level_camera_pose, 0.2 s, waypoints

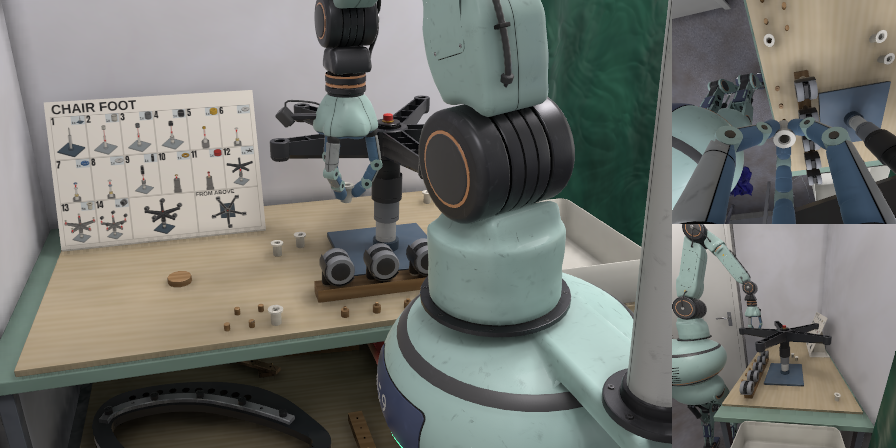R 9 347 931, -1 100 1, 46 -1 89, 13, tips 0 -14 146, 12 7 146, -14 8 146. Base. Camera 581, -1 40 92, 100 2 0
R502587483499600501546499589013t500500500i500500500m500500500 B500500500

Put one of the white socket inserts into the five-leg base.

R512578483500600501546499589000t500505498i491495496m508495496
